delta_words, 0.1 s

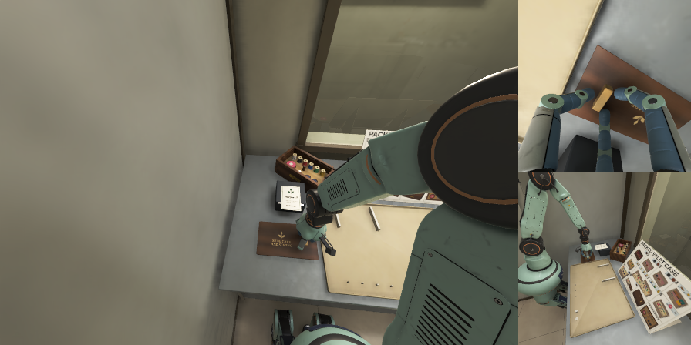R 170 640 238, 0 100 -1, -100 0 9, 34, tips 0 -25 146, 22 12 147, -21 13 147. Base. Camera 665, 0 75 66, 100 0 0

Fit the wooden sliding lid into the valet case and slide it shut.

R down 4 tipaway 0 open 1t500500500i500501500m500500500 B500500500
